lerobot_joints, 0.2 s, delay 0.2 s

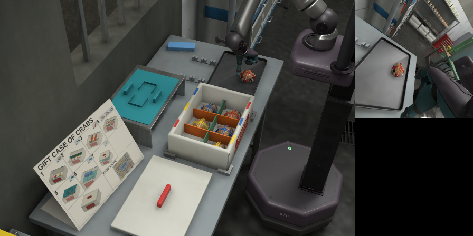R joints -2 49 38 113 133 -74 -6, 349 102 161, -10 2 -99, -27 -96 0, 66, tips 15 -9 124, 15 99 126, 6 44 74, -10 40 66, -21 39 59. Torso joints 824. Base. Camera -12 1779 1429, 28 -67 -69, -92 -39 0
{"j1.pos": -2.2, "j2.pos": 48.7, "j3.pos": 37.5, "j4.pos": 112.7, "j5.pos": 133.5, "j6.pos": -73.7, "j7.pos": -5.6, "grip.pos": 68, "thumb_x.pos": 14.6, "thumb_y.pos": -9.2, "thumb_z.pos": 123.9, "index_x.pos": 14.9, "index_y.pos": 99.4, "index_z.pos": 125.6, "middle_x.pos": 6.4, "middle_y.pos": 43.6, "middle_z.pos": 74.3, "ring_x.pos": -10.2, "ring_y.pos": 39.9, "ring_z.pos": 66.1, "little_x.pos": -21.3, "little_y.pos": 38.9, "little_z.pos": 59.3, "t1.pos": 824.3, "forward.pos": 0.0, "left.pos": 0.0, "turn_left.pos": 0.0}

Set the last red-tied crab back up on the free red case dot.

{"j1.pos": 12.0, "j2.pos": 51.1, "j3.pos": 29.4, "j4.pos": 113.8, "j5.pos": 134.1, "j6.pos": -66.3, "j7.pos": -4.9, "grip.pos": 69, "thumb_x.pos": 14.6, "thumb_y.pos": -9.3, "thumb_z.pos": 124.0, "index_x.pos": 14.9, "index_y.pos": 101.6, "index_z.pos": 124.9, "middle_x.pos": 6.4, "middle_y.pos": 43.6, "middle_z.pos": 74.4, "ring_x.pos": -10.3, "ring_y.pos": 39.8, "ring_z.pos": 66.1, "little_x.pos": -21.0, "little_y.pos": 38.9, "little_z.pos": 59.3, "t1.pos": 824.3, "forward.pos": -0.1, "left.pos": 0.2, "turn_left.pos": 0.0}
